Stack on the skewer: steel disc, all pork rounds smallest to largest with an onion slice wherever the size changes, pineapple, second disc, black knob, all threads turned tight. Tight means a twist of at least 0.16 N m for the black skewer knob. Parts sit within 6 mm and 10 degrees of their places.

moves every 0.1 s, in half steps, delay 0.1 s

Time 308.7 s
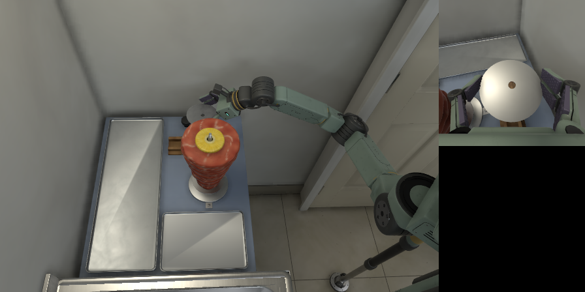C558 R488727430423563510515503599104e613732419

R495398503498488502500
R501398486500488502500
R504404472500488502500
R503414454500488502500
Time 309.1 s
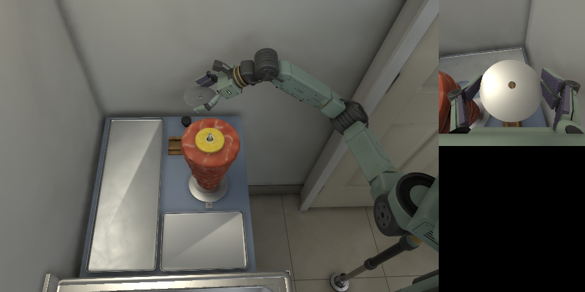C558 R487705427422563502506504600104e609719421

R504422438500488502500
R507434422502486500500
R509446412506484499500
R516460409508484500500
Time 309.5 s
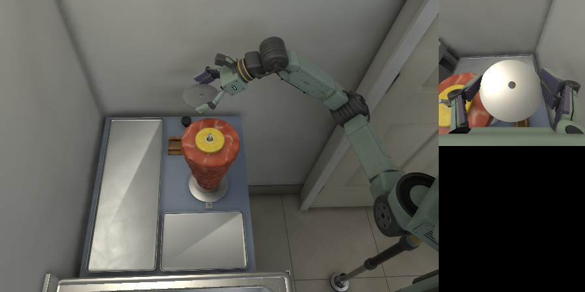C558 R489691411422562495496502600104e606710421

R523470407511484498500e488480498
R527486405511484498500e494490499
R524502411511486498500
R516520428508490500500
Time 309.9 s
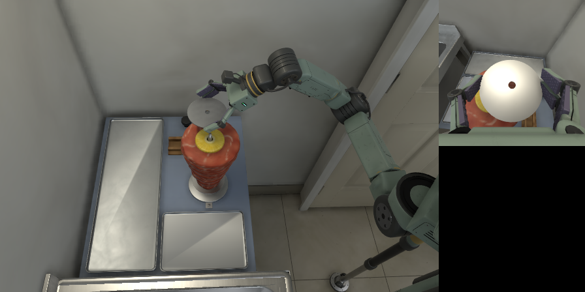C558 R493687393423564492486495599104e605707421

R509534445506494499500
R504532472
R500522492
R500510500498498500500
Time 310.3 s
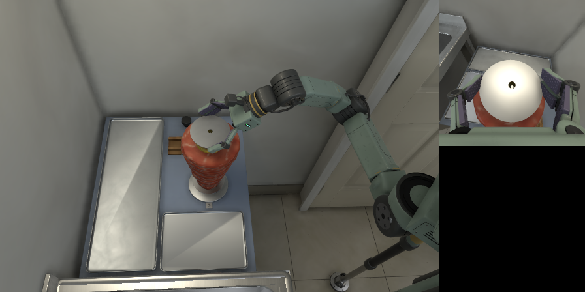C558 R495693383424564492482491598104e605709421

hold
hold
hold
hold
R500502500
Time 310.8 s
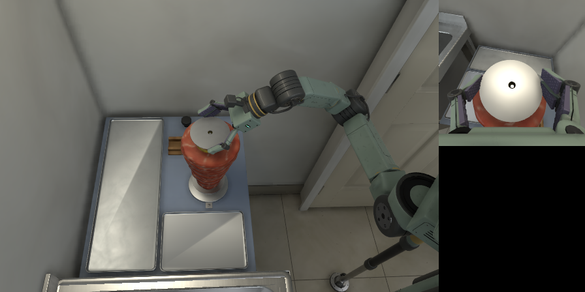C558 R495694383424564491482492598104e605710421

R500504502
R502506502
R502508502
R500510500
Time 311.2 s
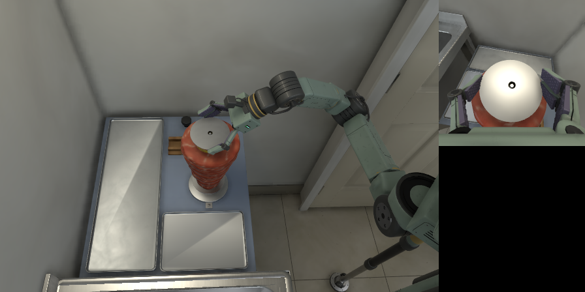C558 R495695384424564491482492598104e606711421

R500510500
R500510500
R500508500
R500508500
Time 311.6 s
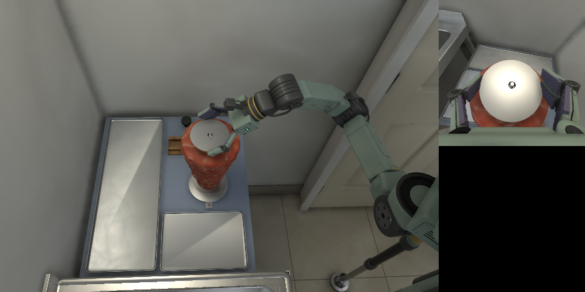C558 R495698384424564491482492598104e606712421

R502506500
hold
R500500500
R500502500
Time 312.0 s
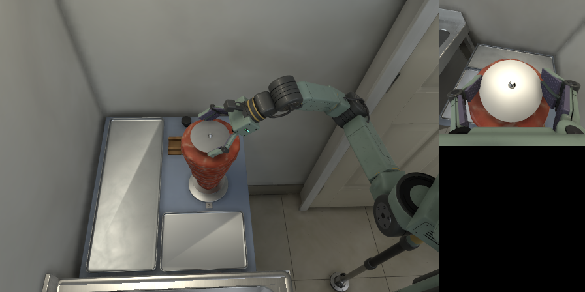C558 R495699384424564491482492598104e607713421

hold
R502502500
R500502498
R500502498
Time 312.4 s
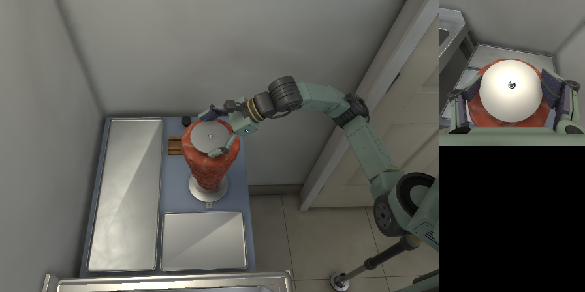C558 R495700384424564491482492598104e607714421

R500502500
hold
hold
hold
R500506500
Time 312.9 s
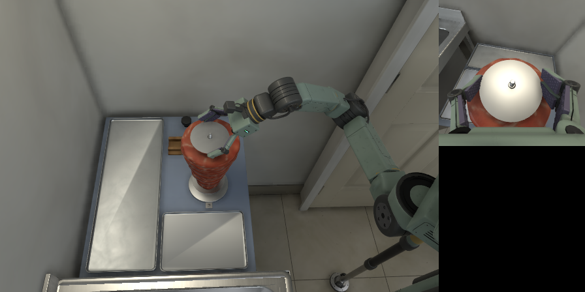C558 R495700384424564491482492598104e607714421

R500512500500500500515
hold
hold
hold
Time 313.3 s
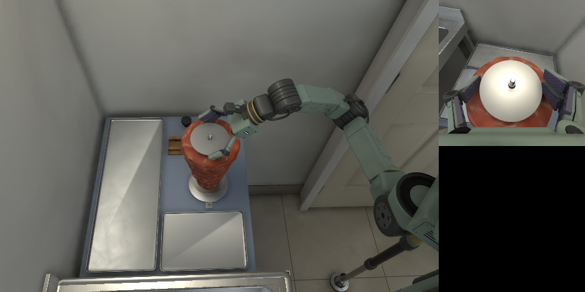C558 R495701384424564491482492598118e607715421

hold
hold
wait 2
R512496500
R528490504
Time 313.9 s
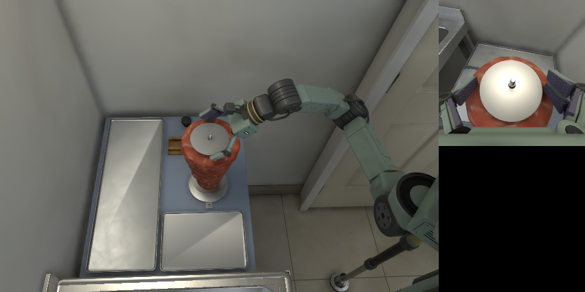C558 R496701384424564491482492598120e608715421

R552480506
R565470511
R545460529493498495500
R508456551484496487460e488474500
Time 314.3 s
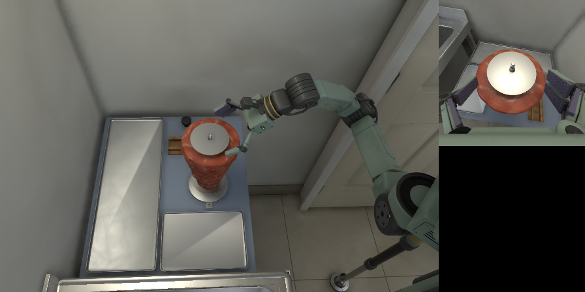C558 R507695387425565490481494598120e616713422

R470466567483496484460
R452484576485502485460
R464504589491510486460
R483518596496516489460
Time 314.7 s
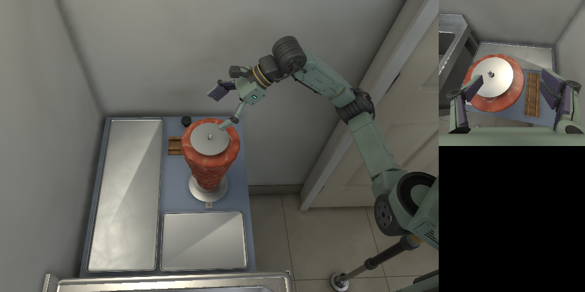C558 R500690401432571482481507598101e609708422

R501534598502522490461
R507548595506524491500
R500562584507524493500
R485572566505522493500e498526500
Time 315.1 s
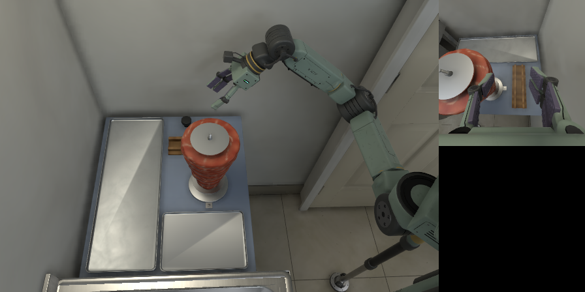C558 R500699422435576493497507600065e611707422

R468580547504518493500
R457590532504516493500
R458592524503514495500
R466594526503516495500
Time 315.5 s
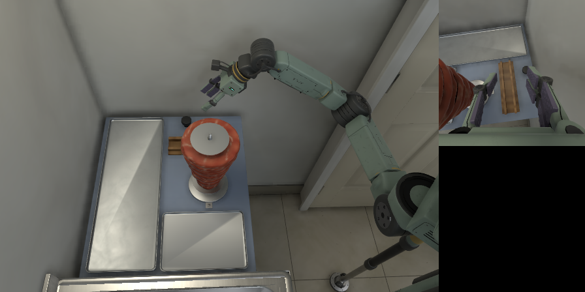C558 R492720432440580504512504599058e607714421

R475596532505518495500
R479596535505516497500
R478596536502516498500
R478592536502514498500
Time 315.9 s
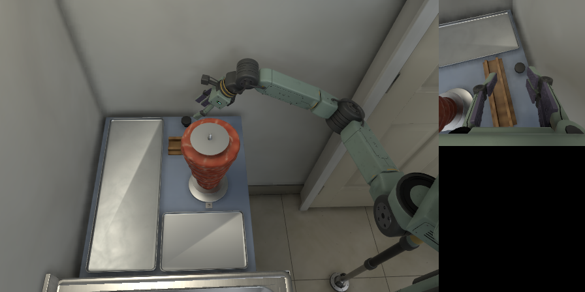C558 R487741440443581513524501597058e605722420

R475584532502510498500
R474572525500508498500
R479550514
R486528507502502500500
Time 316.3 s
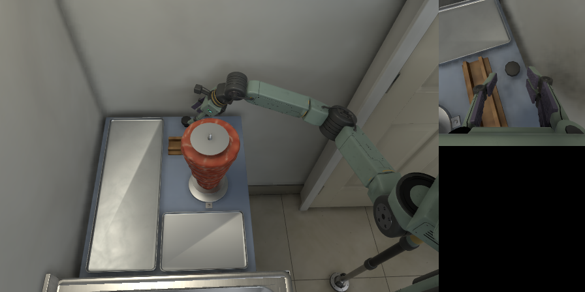C558 R482757446446582516530500596058e601728418

R493510503
hold
hold
hold
hold
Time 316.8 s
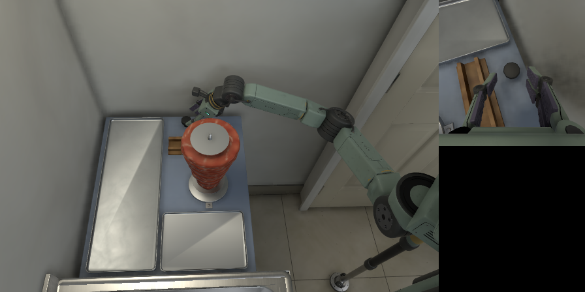C558 R481758446445582517530500595058e601728418

R494508501
R485518503
R478530506
R478534508
R478530506
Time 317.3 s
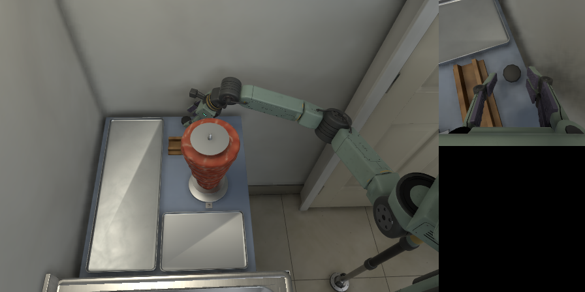C558 R477763447446582517530500595058e597730416

R485524505
R491512502
hold
hold
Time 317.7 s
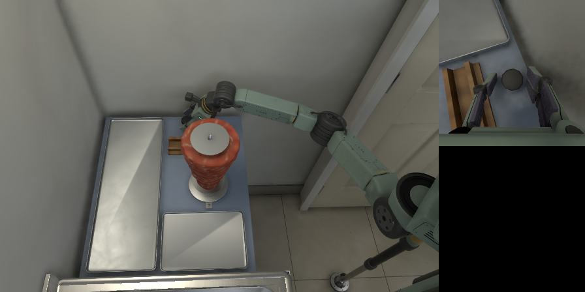C558 R474767448445582517530500595058e594731415

R500500500500500500476
hold
hold
hold
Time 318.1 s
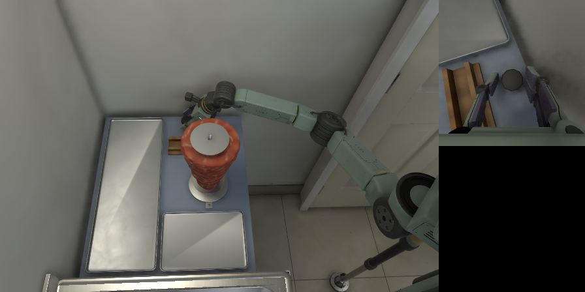C558 R474767448445582517530500595044e594731415

hold
hold
hold
R502500500500500500494
hold
